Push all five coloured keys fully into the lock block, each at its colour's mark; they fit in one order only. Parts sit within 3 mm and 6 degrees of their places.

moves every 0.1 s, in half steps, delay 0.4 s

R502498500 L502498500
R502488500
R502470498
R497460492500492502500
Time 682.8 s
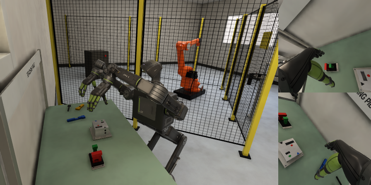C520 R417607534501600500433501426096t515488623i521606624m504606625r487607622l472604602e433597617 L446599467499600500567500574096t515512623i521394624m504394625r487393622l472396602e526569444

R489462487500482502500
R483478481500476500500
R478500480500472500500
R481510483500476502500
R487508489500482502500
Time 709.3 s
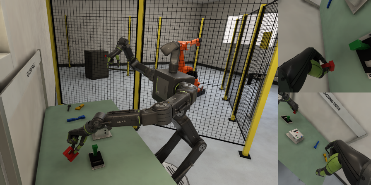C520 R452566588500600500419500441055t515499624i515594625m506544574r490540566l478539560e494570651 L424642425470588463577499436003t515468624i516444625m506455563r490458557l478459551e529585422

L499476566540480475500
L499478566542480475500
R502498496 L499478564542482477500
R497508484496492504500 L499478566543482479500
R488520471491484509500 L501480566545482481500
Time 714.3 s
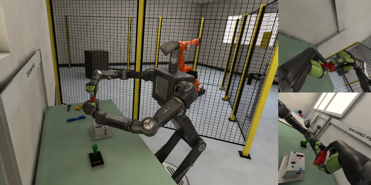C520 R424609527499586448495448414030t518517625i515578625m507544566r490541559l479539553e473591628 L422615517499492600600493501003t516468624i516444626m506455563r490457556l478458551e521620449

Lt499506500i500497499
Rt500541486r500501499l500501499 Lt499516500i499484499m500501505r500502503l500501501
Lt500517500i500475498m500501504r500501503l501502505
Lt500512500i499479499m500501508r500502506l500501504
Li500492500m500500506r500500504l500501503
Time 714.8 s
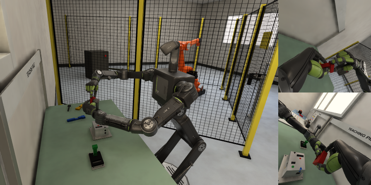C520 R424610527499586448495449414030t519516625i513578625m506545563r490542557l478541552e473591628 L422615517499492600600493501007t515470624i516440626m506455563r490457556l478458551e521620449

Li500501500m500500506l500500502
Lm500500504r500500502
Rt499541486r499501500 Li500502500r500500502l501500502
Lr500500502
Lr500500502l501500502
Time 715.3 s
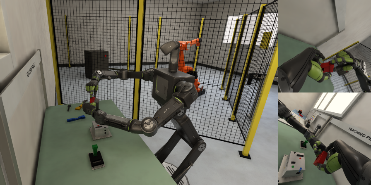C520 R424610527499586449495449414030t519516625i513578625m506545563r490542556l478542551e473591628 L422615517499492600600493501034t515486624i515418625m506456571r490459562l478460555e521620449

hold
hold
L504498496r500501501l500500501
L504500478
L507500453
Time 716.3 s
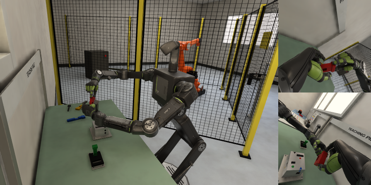C520 R424610527499586448495449414030t515516624i513578625m506545563r490543556l478542551e473591628 L423615511499493600600493501033t515487624i515420625m506456574r490460566l478461559e522620448

R525508462518536497500e492442497 L589488429458500499500
R525508460516538497500e485436485 L583488436460500499500
R525510460516536495500 L576490440462502499500
R523510458516538493500 L574488440462502499500
R525514454517544489500 L580490438460500499500
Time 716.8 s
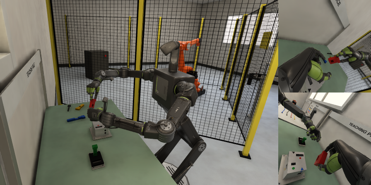C520 R426612522493590457480457412030t515516624i514578625m506545563r490543556l478542551e472587628 L441615487498524597600493504033t515487624i515420625m506456574r490460566l478461559e537609423

R524512452517548489500 L587488433456500499500
R524512450517548487500 L593488431454500499500
R524512450515548485500 L593488431454502499500
R524514452515548483500 L591490431454502497500
R523520456513544483500t501541486i506459486 L589490433454500497500
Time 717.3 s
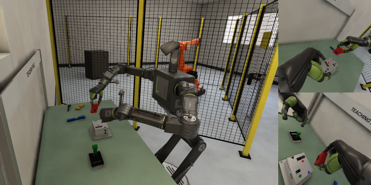C520 R433617511488597477445474420030t515516624i514578625m506545563r490543556l478542551e467575619 L462614469497558581600494507033t515487624i515420625m506456574r490460566l478461559e558592408

R521530460511538483500 L589490435454500497500
R518538473507530487500 L590488437456500497500
R509538489504516494500t508540487 L589490435454502497500
R502532500t513539487e499512490 L586492437456502497500
R500516504t515539487e500502496 L580492444458500497500e574494522
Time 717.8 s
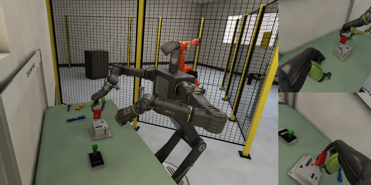C520 R438622499496600494416493446030t514517624i516578625m506545563r490543556l478542551e460573593 L485613450497585552599497510033t515487624i515420625m506456574r490460566l478461559e583582405

Rt515539487i497459485 L567492455466500497500
L550496466476500498500
Rt513540486 L528494478484500499500
L513498491
hold
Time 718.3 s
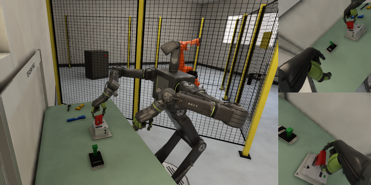C520 R441631496501600498409500458029t509518624i523578626m506545563r490543556l478542551e460576584 L511612429499600510599500511033t515487624i515420625m506456574r490460566l478461559e606578409

hold
hold
hold
hold
R500496506 L500498506
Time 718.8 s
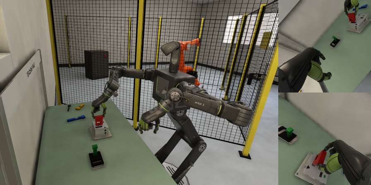C520 R441631495501600498409500458030t519516625i519578626m506545563r490543556l478542551e460576584 L516611424500600500599500511033t515487624i515420625m506456574r490460566l478461559e614577412

hold
L500496506
L500496504
hold
hold
R500502506
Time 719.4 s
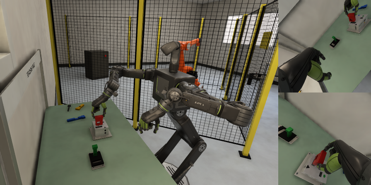C520 R441630496501600498409500458030t519516625i519578626m506545563r490543556l478542551e460576585 L516611424500600500599500511033t515487624i515420625m506456574r490460566l478461559e613577412

R497510510
R497516510
R498516506
R502514502
R502514502
R502514502
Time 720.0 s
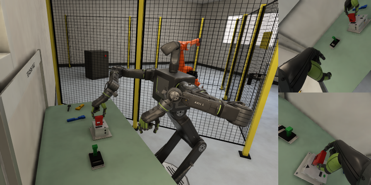C520 R440632497501600498409500458030t519516625i519578626m506545563r490543556l478542551e460577585 L516611424500600500599500511033t515487624i515420625m506456574r490460566l478461559e613577412

R502514502
R502510504
R500510504
hold
R500510504
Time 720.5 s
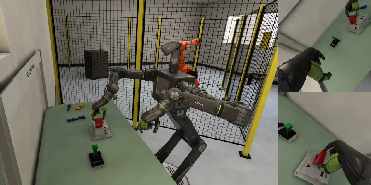C520 R440636497501600498409500458030t519517625i519578626m506545563r490543556l478542551e460579586 L516611425500600500599500511033t515487624i515420625m506456574r490460566l478461559e613577412

Rt502537489i501460486
R500506504t501518497i499482497
R500500504t499500500i499500500
Rt499498500i498503500
R502498504t501496499i500505500
R502492504t500490499i499509500m500499504r500499502l500499501
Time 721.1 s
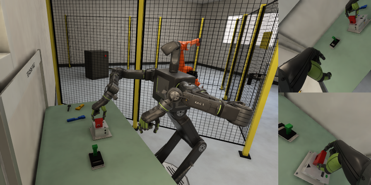C520 R440637497501600497409500458030t520516624i520578626m506545563r490543556l478542551e460580586 L516611425500600500599500511033t515487624i515420625m506456574r490460566l478461559e613577412

R504480500t497492500i497509500m500500506r500500504l501498505
R504476500t496496500i496503499m500500506r500499504l501499504
R504480500t497501500i497497499m500500506r501497505l501498504
R502486500m500499505r501497504l501499504
Rt499502500m500499504r500499504l500499504
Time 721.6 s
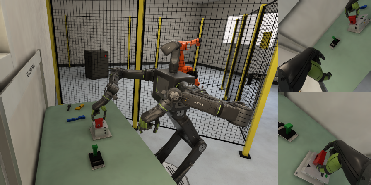C520 R440636497501600498409500458038t519511624i519584626m506544564r490543556l478542551e460580586 L516611425500600500599500511033t515487624i515420625m506456574r490460566l478461559e613578412

Rr500501503
Rm500500501r500500502l500500502
Rr500500502
hold
Rm500500501
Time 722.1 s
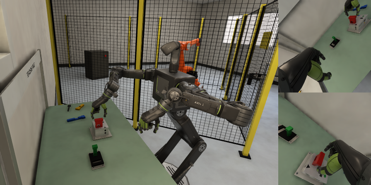C520 R440632496501600498409500458042t516508624i515585625m506543573r490540563l479539558e460578585 L516611424500600500599500511033t515487624i515420625m506456574r490460566l478461559e613577412

R500500504
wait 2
Rt500503500i500497500
Rt500512500i500487500
Rt500512500
Rt500511500i500488500
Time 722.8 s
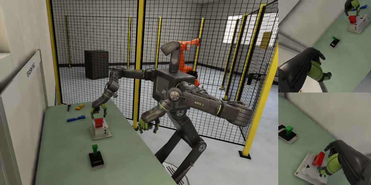C520 R440633496501600498409500458041t515508624i515585625m506543575r490540566l479539560e460578585 L516611425500600500599500511033t515487624i515420625m506456574r490460566l478461559e613577412

Rt500509500i500496500
Ri500496500
Rt500502500i499496500
Ri499500500
Rt501510498i501490498m500500498r500500499l500500499
Rt500501500i500499500m500501500r499500500l501500500
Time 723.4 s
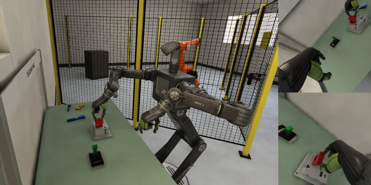C520 R440633496501600498409500458020t515522624i515571625m506543574r490540566l479539560e460578585 L516611425500600500599500511033t515487624i515420625m506456574r490460566l478461559e613577412

Rt501511498i502489498m500500498r500500498l500500499
Rt500496501i500503501m500500501r500500501l500500501
Rt500497501
Ri499506501r500500501
hold
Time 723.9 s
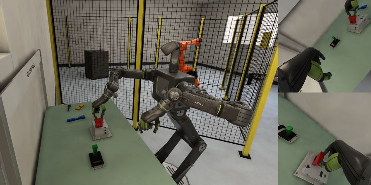C520 R440633496501600498409500458009t515530623i516564624m506543573r490540566l479539559e460578585 L516611425500600500599500511033t515487624i515420625m506456574r490460566l478461559e613577412

hold
hold
hold
hold
hold
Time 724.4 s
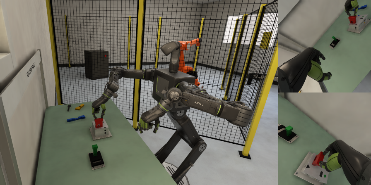C520 R440633496501600498409500458014t515526625i515568625m506543574r490540566l478539560e460578585 L516611425500600500599500511033t515487624i515420625m506456574r490460566l478461559e613577412

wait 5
R502504502
R500512502
R500518504
R500524506e500506500
R500532506i499500501
R500534504502500498500
R500528506
R500520506t499501500
hold
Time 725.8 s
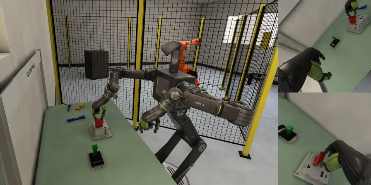C520 R440634496501600497409500458015t515526625i515567625m506543574r490540566l478539560e460579585 L516611425500600500599500511033t515487624i515420625m506456574r490460566l478461559e613577412

hold
R502522506
R502532506
R500538506
R500540506
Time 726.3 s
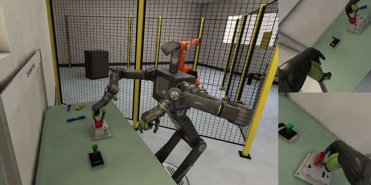C520 R440638496501600497409500458014t515526625i515567626m506543574r490540566l478539560e460580585 L516611425500600500599500511033t515487624i515420625m506456574r490460566l478461559e613577412

R502538506i500500499
R502534506
R502526506
R502516506
R502504504t499500500
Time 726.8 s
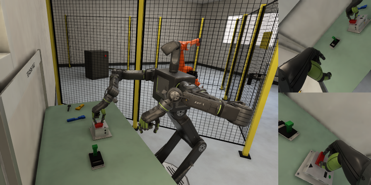C520 R440642496501600497409500458014t515526625i515567626m506543574r490540566l478539560e460583585 L516611425500600500599500511033t515487624i515420625m506456574r490460566l478461559e613577412

R502492504t500503499i501498500l501500499
R502490504t501507498i501494499m500500498r500500498l501500498
Rt501499500i500500501m499500500r500500499l501500500
R502494502t500497501r500500501
Ri499503501m500500501r500500501l500500501
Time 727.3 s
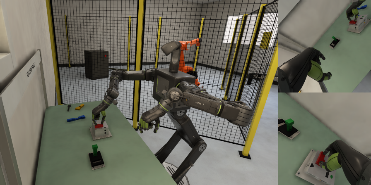C520 R440644496502600497409500458013t515527624i515568625m506543574r490540566l478539560e460584584 L516611425500600500599500511033t515487624i515420625m506456574r490460566l478461559e613577412

Rt500492501i500507500
Rt500481500i500518500
Rt500478500i500521500
hold
hold
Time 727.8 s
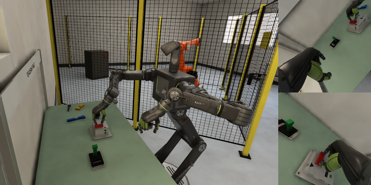C520 R441643496502600498409501458013t515527624i515567626m506543574r490540566l479539560e460584585 L516611425500600500599500511033t515487624i515420625m506456574r490460566l478461559e613577412

hold
R502494504
R500474504e498478502
R497452508498504500500
R480450532496518498500
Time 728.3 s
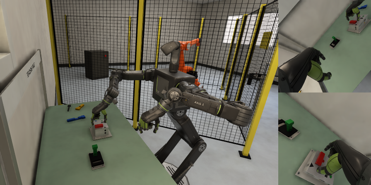C520 R440643496502600498409501458046t515505625i515589626m506543574r490540566l479539560e460584585 L516611425500600500599500511033t515487624i515420625m506456574r490460566l478461559e613577412

R460462557494534498500
R446492576492546499500
R440514583492552499500e501508544
R438526587492554499500e505512542
R440526585492552501500e505514538
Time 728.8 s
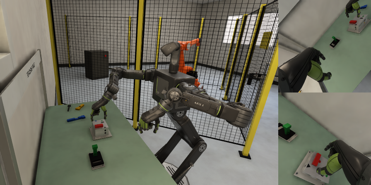C520 R439636499502600496407500463047t515504624i515589626m506543574r490540566l479539560e460579587 L516611424500600500599500511033t515487624i515420625m506456574r490460566l478461559e613579412

R442528585492552503500
R442524585490552503500
R442522585490552503500
R440526587492554505500e505512518
R442526585492554507500
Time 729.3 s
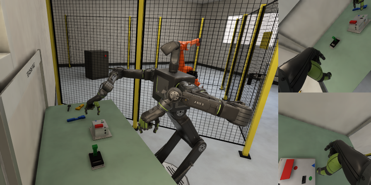C520 R422639521499599488401500510047t515504624i515589626m506543574r490540566l479539560e461581599 L516611425500600500599500511033t515487624i515420625m506456574r490460566l478461559e613578412

R444526582494552506500
R448530576494548504500
R453528568494542506500
R471532546498528504500
R490532521500514502500
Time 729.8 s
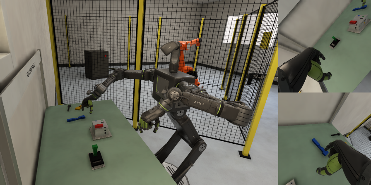C520 R407645541489598483415500553047t515504624i515589626m506543574r490540566l479539560e463586606 L516611425500600500599500511033t515487624i515420625m506456574r490460566l478461559e613577412

R496520504
hold
R502498502
hold
R502500502t500505500i500496500e498494496
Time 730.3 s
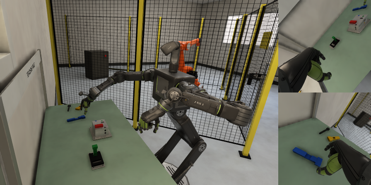C520 R395655558479597485441500581047t515504624i515589626m506543574r490540566l479539560e463592606 L516611425500600500599500511033t515487624i515420625m506456574r490460566l478461559e613577412

R504518496
R507534489498502500500i500496500
R508540493t500504500i500496500
R504534498500500500500t500504500i500496500
R502520502i500496500
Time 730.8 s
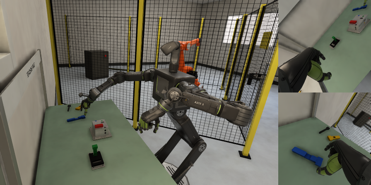C520 R395656558479597485441500581046t515505624i515588626m506543574r490540566l479539560e463592605 L516611425500600500599500511033t515487624i515420625m506456574r490460566l478461559e613577412

Rt500503500i500496500
Rt500503500i500495500
Rt500503500i500495500
Rt500504500i500495500
Rt500504500i500495500
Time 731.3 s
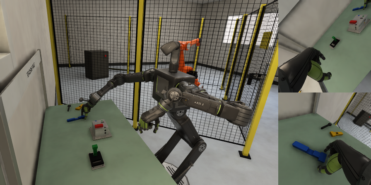C520 R396665556479597485442500581036t515511624i515582626m506543574r490540566l479539560e463597603 L516611425500600500599500511033t515487624i515420625m506456574r490460566l478461559e613577412

Rt500504500i500494500
Rt500504500i500494500
Rt500504500i500494500
Rt500505500i500494500
Rt500505500i500494500
